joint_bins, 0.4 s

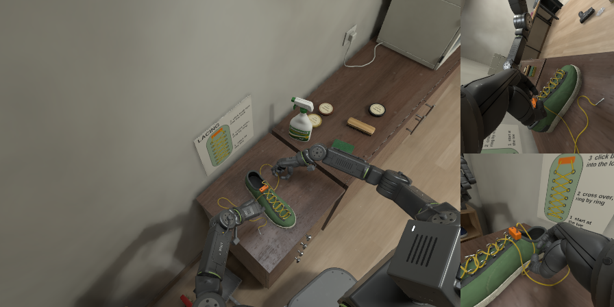R joints 39 27 -40 71 91 -49 -16, 592 -74 108, -16 62 -77, 85 48 21, 5, tips 14 27 91, 15 52 92, 5 37 62, -9 34 55, -18 33 50. L joints 85 48 -104 92 -43 42 82, 521 110 168, 28 -27 -92, 30 94 -18, 6, tips 15 -26 90, 15 -52 92, 5 -37 62, -9 -34 55, -18 -33 50. Torso joints 779. Base. Camera 193 322 1295, 46 -22 -86, -59 -80 -10

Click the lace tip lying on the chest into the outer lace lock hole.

128 128 128 128 128 128 128 13 128 128 128 128 128 128 128 128 128 128 128 128 128 128 128 127 112 110 105 128 144 161 19 128 128 128 128 128 128 128 128 128 128 128 128 128 128 128 128 128 128 128
